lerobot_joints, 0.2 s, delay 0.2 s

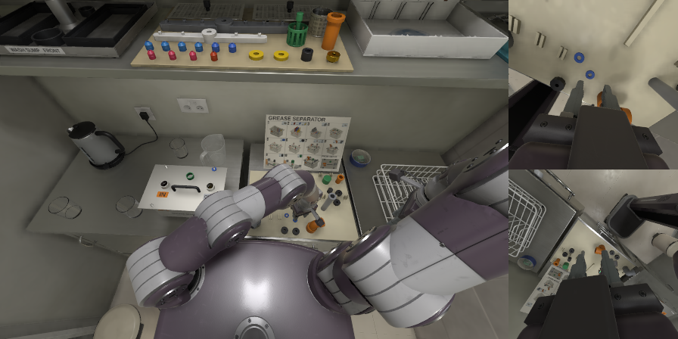R joints 53 -7 23 123 0 40 78, 217 -400 358, 0 0 -100, -75 66 0, 31. L joints -54 71 17 62 0 29 74, 342 -196 44, 0 0 -100, 34 -94 0, 36. Torso joints 942. Base. Camera 12 -1 906, 55 2 -83, 3 -100 0
{"right_j1.pos": 53.4, "right_j2.pos": -7.0, "right_j3.pos": 23.2, "right_j4.pos": 123.3, "right_j5.pos": 0.1, "right_j6.pos": 40.5, "right_j7.pos": 77.6, "right_grip.pos": 33, "left_j1.pos": -53.7, "left_j2.pos": 71.2, "left_j3.pos": 17.0, "left_j4.pos": 62.2, "left_j5.pos": 0.1, "left_j6.pos": 29.2, "left_j7.pos": 73.7, "left_grip.pos": 38, "t1.pos": 942.5, "forward.pos": 0.0, "left.pos": 0.0, "turn_left.pos": 0.0}

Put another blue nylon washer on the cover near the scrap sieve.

{"right_j1.pos": 53.4, "right_j2.pos": -7.0, "right_j3.pos": 23.2, "right_j4.pos": 123.3, "right_j5.pos": 0.1, "right_j6.pos": 40.5, "right_j7.pos": 77.6, "right_grip.pos": 33, "left_j1.pos": -53.0, "left_j2.pos": 77.1, "left_j3.pos": 16.9, "left_j4.pos": 58.3, "left_j5.pos": 0.1, "left_j6.pos": 27.3, "left_j7.pos": 73.0, "left_grip.pos": 38, "t1.pos": 942.4, "forward.pos": 0.0, "left.pos": -0.1, "turn_left.pos": 0.0}
